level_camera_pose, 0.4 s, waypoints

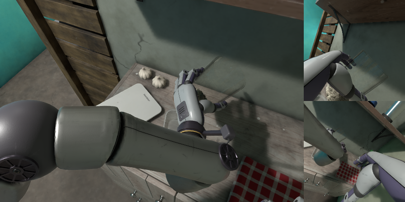R 104 333 -11, 0 100 0, 65 0 76, 106, tips 16 -12 136, 28 115 137, 6 116 138, -18 116 134. L 119 451 349, 62 43 66, 55 36 -75, 91, tips 17 8 136, 27 -100 138, 6 -100 138, -16 -101 134. Camera 646, -7 82 57, 100 8 0
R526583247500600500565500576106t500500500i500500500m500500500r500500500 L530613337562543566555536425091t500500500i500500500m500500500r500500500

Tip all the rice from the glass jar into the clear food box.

L507616333549555568541554426076t503465502i498520500m500512499r501507500
